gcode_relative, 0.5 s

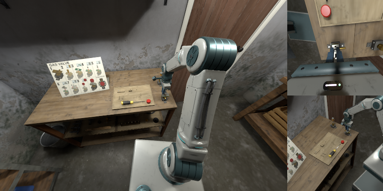R 543 31 105, 0 0 -100, 98 19 0, 8. Camera 1 155 691, 64 4 -77, 7 -100 0

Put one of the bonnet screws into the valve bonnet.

G91 G1 X1.0 Y0.1 Z-8.9 A0.0 B0.0 C0.0 S0.0
